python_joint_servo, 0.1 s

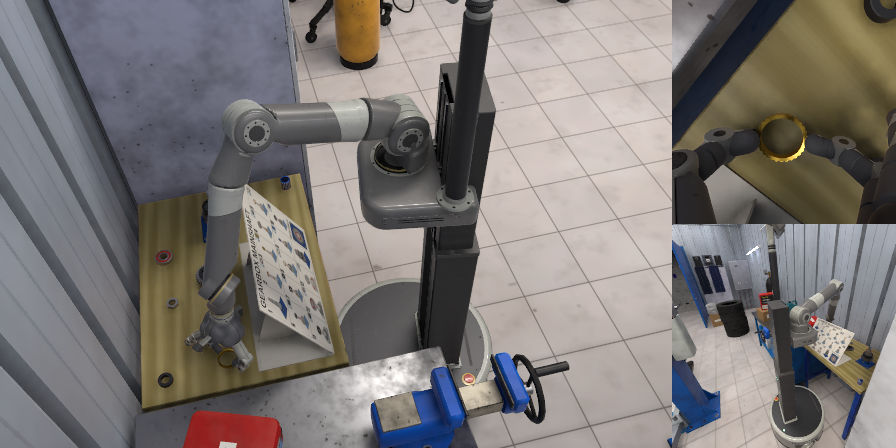R joints -18 65 21 95 -55 22 106, 548 346 15, 11 13 -99, 77 -64 0, 46, tips 0 -38 160, 30 113 166, 0 31 160, -30 113 166. Torso joints 921. Base. Camera 199 1192 1513, 2 -65 -76, -100 3 -6
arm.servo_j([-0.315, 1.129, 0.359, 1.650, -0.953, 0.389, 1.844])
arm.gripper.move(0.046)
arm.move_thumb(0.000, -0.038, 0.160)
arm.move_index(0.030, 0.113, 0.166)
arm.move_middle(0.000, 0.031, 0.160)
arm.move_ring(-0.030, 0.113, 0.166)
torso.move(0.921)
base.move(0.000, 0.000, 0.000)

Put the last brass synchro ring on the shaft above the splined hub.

arm.gripper.move(0.031)
arm.move_thumb(0.000, -0.027, 0.156)
arm.move_index(0.030, 0.106, 0.171)
arm.move_middle(0.000, 0.018, 0.154)
arm.move_ring(-0.030, 0.105, 0.171)
